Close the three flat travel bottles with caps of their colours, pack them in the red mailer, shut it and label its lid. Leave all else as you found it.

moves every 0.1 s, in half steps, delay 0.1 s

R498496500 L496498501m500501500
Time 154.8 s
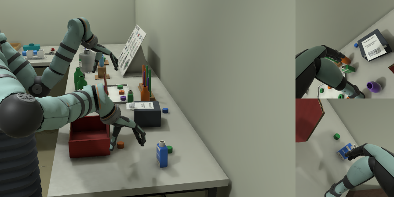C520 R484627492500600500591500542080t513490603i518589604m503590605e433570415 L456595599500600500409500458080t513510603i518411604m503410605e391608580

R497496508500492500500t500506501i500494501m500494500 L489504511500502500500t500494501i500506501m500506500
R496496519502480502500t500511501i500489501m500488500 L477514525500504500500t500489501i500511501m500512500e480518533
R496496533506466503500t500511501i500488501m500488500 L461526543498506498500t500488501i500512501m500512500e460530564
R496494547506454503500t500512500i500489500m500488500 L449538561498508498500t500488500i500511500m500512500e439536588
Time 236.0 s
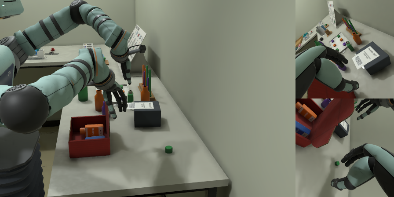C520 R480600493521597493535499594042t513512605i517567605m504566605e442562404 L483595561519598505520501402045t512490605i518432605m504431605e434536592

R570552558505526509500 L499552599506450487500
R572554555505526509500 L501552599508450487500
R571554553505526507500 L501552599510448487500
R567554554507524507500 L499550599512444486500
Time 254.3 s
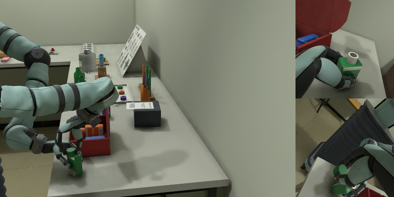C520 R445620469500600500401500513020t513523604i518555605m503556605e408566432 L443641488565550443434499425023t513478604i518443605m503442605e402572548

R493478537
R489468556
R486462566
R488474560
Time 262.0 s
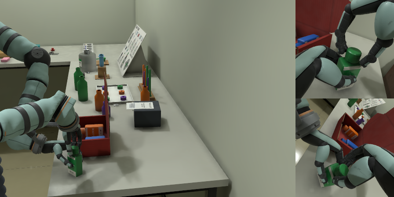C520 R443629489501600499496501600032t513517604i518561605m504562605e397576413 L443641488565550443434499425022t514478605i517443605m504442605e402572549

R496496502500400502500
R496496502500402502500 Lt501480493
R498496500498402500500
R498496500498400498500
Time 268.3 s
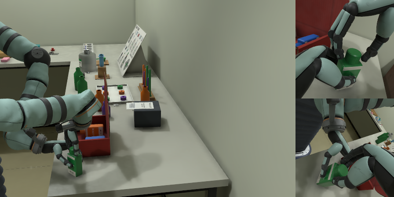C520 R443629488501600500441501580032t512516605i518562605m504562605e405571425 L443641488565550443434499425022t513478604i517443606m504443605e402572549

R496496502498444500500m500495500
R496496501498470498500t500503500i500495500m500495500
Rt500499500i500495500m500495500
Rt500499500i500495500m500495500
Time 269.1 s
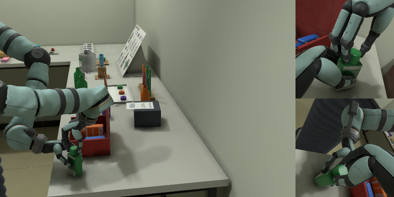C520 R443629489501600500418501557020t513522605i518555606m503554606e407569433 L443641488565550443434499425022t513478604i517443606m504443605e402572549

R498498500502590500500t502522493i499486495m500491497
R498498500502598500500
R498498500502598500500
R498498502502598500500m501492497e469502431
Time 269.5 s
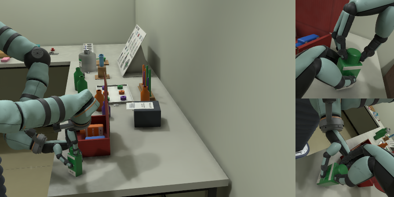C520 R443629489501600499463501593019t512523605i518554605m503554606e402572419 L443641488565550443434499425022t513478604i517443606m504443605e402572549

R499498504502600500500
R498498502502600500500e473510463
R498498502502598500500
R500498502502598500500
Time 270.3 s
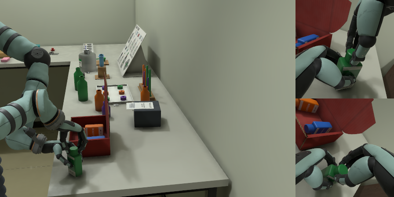C520 R443629489500600501591500542019t512522605i518554605m503554606e389585412 L443641488565550443434500425022t513478604i517443606m504443605e402572549

R500498500498598500500
R498498500498580500500
R496498501498558498500t506522493
R498498498496530501500
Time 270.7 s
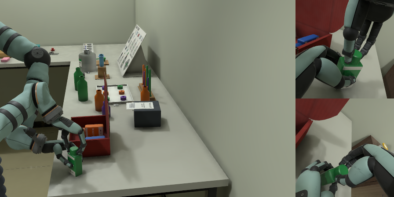C520 R443629489501600503596500473019t509523604i518554605m503555606e382598431 L443641488565550443434499425022t512478604i517443606m504442605e402572549

R498498498496510501500
hold
Rt507522493i499489496m500490496
Rt505517495i499492497m500492497
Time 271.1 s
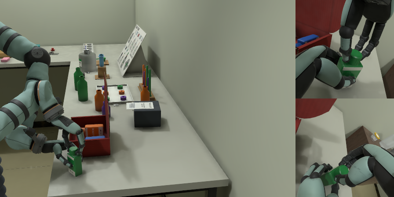C520 R443629489501600501592499460018t511523605i519553605m503555606e380600437 L443641488565550443434500425022t512478604i518444606m504442605e402572549

Rt501506499i499497499m500497499
Rt499500500i500501500m500501500
Rt500499500i500501500m500502500
Rt500499500i500502500m500502500
Rt500498500i500502500m500502500
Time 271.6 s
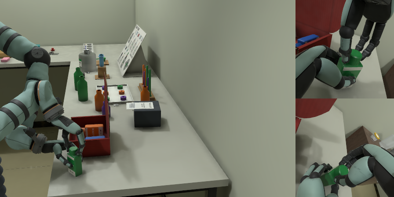C520 R443629489501600501592499460022t510520605i519555605m503557606e380600437 L443641488565550443434499425022t512478604i517444606m504442605e402572549

Rt500495500i500505500m500506500
Rt501492499i500508500m500507499
Rt502495499i499507500
hold
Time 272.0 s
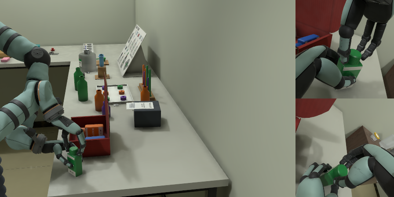C520 R443629488501600500592499460032t511516605i519560605m503562606e380600437 L443641488565550443434499425022t513478604i517444606m504443605e402572549

Rt501500500
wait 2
Rt500501500
R498492500
R498472500
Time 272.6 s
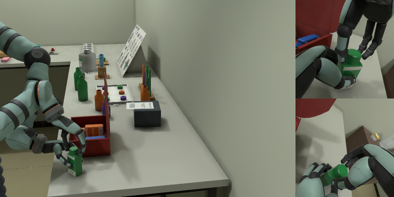C520 R443629488501600501592499460038t512514604i518564605m503565605e380600437 L443641488565550443434499425022t513478604i517444606m504443605e402572549

R498448502 L498496500
R498432502 L498490500
R498426500e508496527 L498482500
R500426500e510492529 L498472500
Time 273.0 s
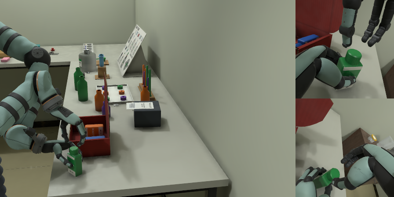C520 R443618489501600501592499460037t512514604i518564605m503565605e380600442 L443640488565550443434499425022t513478604i517444606m504443605e403571549

R507428493 L498466500
R525432475 L498472500
R545436454 L498482500
R559438440e547464476
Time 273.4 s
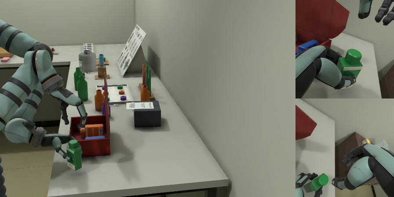C520 R446604486501600501592499460037t512514604i518564605m503565605e382598446 L443634488565550443434499425022t513478604i517444606m504443605e404569551

R568438433e556456463
R569436429e558446452 L498496500502498500500t503480494i500514495m499506498
R566438431e552442449 L497494504502490502500
R555446445e541448458 L491488509507468509500
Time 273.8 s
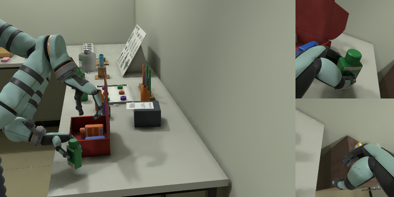C520 R463589469501600501592500460037t512514604i518564605m503565605e396586436 L443634488566551445436500423022t513478604i518444606m503443605e404569551

R539458459 L486482514512444517500
R519476477 L484480518511432523500
R503490494 L484478520510428527500
R498496500 L487478522508428529500e474510441
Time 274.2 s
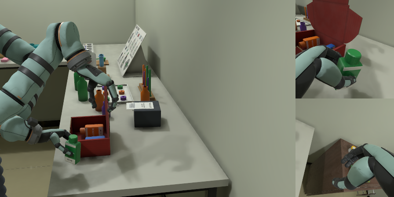C520 R471583462501600501592500460037t512514604i518564605m503565605e400581433 L441631492574562474467499406022t513478604i518444605m502443605e399576547

L489480522504428528500e501460427
L488478520499426526500e517426427
L489476524495426527500e520418435
L491474525491426525500e512430452
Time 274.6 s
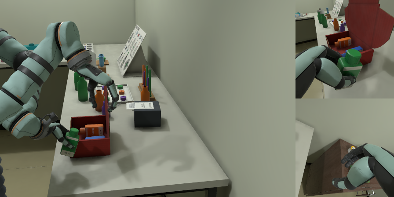C520 R471583461501600501592499460037t512514604i518564605m503565605e400580433 L438628498558580518529501404022t513479604i518444605m502443605e399566530

L493472527487424524500e504454467
L494474529483424522500
L492476531478426521500
L490478532476426517500
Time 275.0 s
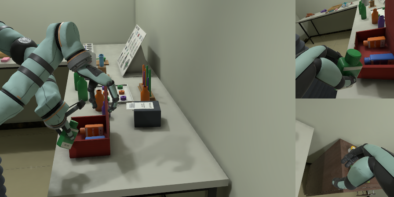C520 R471582461501600501592499460037t512514604i518564605m503565605e400580433 L436623504526591533576502435022t513479604i518444605m502443605e401558527

L490480532475426513500
L490480534473426511500
L488478536471426508500
L486478536470426502500
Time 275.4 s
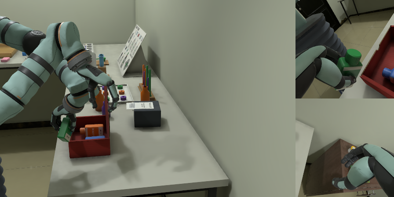C520 R471583461501600501592499460037t512514604i518564605m503565605e400580433 L433620510501598521599502486022t513479604i518444605m502443605e409556548

L484480536471426498500
L484482536471426496500
L484482534473426491500
L486486536476426485500
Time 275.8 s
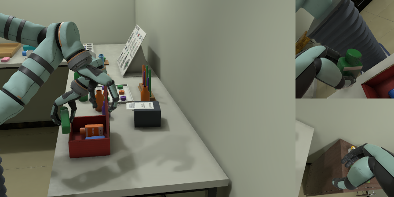C520 R471582462501600501592499460037t512514604i518564605m503565605e400580433 L431616516497600501594503534022t513479604i518444605m502443605e408559573

L493492537477426481500
L508502543479426478500
L522514550481426478500t501480494
L539526555483428476500
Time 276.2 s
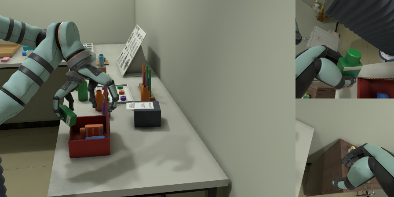C520 R471582462501600501592499460037t512514604i518564605m503565605e400580433 L431615524515598487560502580022t513479604i518444605m502443605e394565601

L550534560487428473500
L554538560494430472500
L551536554499436474500e450538517
L537526538499452478500
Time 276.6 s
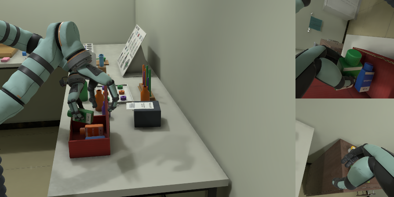C520 R471582462501600500592499460037t512514604i518564605m503565605e400580433 L444623539541591495504503600022t512479604i518444605m502443605e376574614

L523516525502468484500
L511506511501482492500
L502500502501494496500
hold
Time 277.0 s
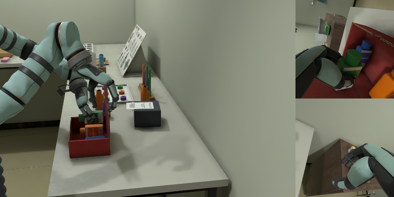C520 R471582462501600500592499460037t512514604i518564605m503565605e400581433 L449626544549587505483504598022t512479604i518444605m502443605e372578613

hold
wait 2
R498498496 L498498496
hold
L498498496
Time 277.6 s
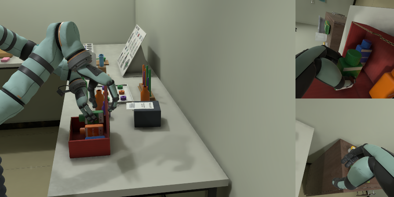C520 R471583462501600500592499460037t512514604i518564605m503565605e400581433 L449627544550586505483504598022t512479604i518444605m502443605e372578613

hold
L498496498
hold
L498508500
L498532500
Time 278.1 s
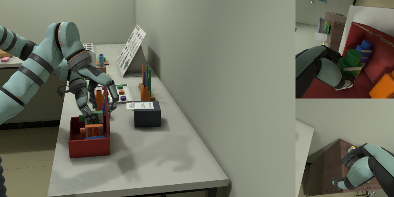C520 R471583462501600500592499460037t512514604i518564605m503565605e400581433 L449627544550586505483504598022t512479604i518444605m502443605e372578613

L498550500
L498558500
L498554498
L498540498
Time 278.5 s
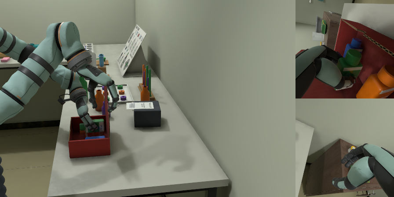C520 R471583462501600500592499460037t512514604i518564605m503565605e400581433 L449639544550587505483504598022t512479604i518444605m502443605e371583609

L496526499
L496522501
L498516498t501490498i500507498m501503499
Lt500499500i500501500m500501500
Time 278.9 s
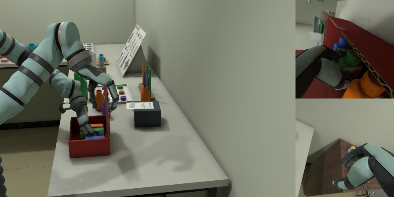C520 R471583462501600500592499460037t512514604i518564605m503565605e400581433 L449646544550586505483504598022t512479604i518444605m502443605e371585607

Lt501501500i500499500m500499500
Lt501501500i500498500m499498500
Lt501501500i500498500m500497500
Lt500502500i500497500m500497500
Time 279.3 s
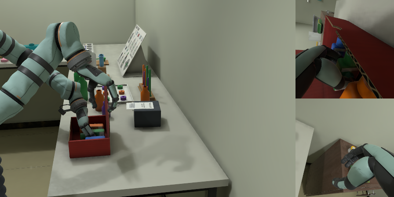C520 R471583462501600500592499460037t512514604i518564605m503565605e400581433 L449646544550586505483504598026t512481605i518442605m502442605e371585607

Lt500503500i500497500m500497500
hold
hold
hold
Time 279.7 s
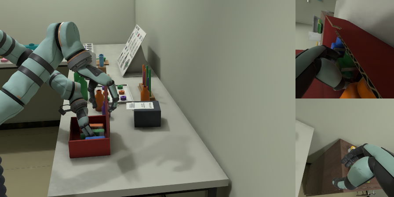C520 R471583462501600500592499460037t512514604i518564605m503565605e400581433 L449646544550586505483504598033t512484605i518439605m502438605e371585607

hold
hold
hold
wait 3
L498476500
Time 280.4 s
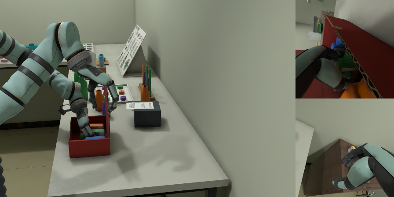C520 R471583462501600500592499460037t512514604i518564605m503565605e400581433 L449646544550586505483504598033t512484605i518439605m502438605e371585607

L498454500
L498440498
R496496499500498500500t500502500i500498500m500497500 L496434497t501496500i500503500m501502501
R498492498498492500500t500505500i500495500m500495500 L490432487i500502500m501500501
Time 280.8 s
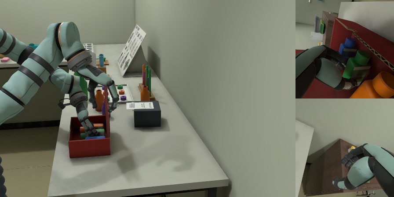C520 R471583462501600500592499460037t512514604i518564605m503565605e400581432 L449636544550586505483504598033t512484605i518439605m502438605e371581611

R498486498496486502500 L481434474t501489498i500506499m501502500
R498478498492472503500t500501500i500499500m500499500 L464436456t500498500i500501500
R498470496488458504500t501505500i500497500m500498500 L452438438t500494499i500504499m501504499
R497466494486452502500t500501500i500499500 L444440426t500503501i500498501m500502500
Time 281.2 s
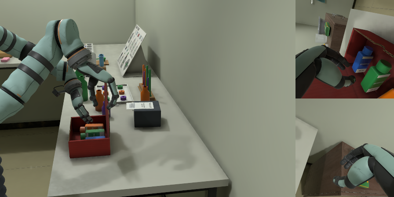C520 R471579461500600495597499476029t512518604i518560605m503560605e402577429 L444622537550586506483504598023t513477604i518443605m503440605e372580612

R497464494486452500500t501504500i500497500 L442440425e514520470
R498466496486452500500t501510498i500493499m500496499 L442440425e519520463
R498466496486452500500t500499500i500501500m501500500 L442440427e529516456
R498468496486456498500t500497500i500502500m500501500 L447444430t500501500
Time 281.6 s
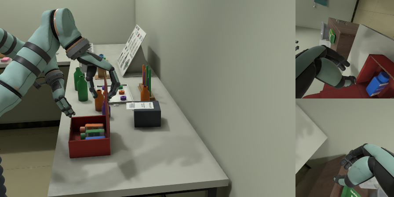C520 R471572460503599484599499514018t513525604i518555605m503557605e403572423 L431609520550586506483503598025t513479605i518441606m503441605e376584604

R498470496487460496500t499495501 L452450438
R498476498492468497500 L462460452
R496484499496480499500 L474472469
R496492499498490498500 L486484486
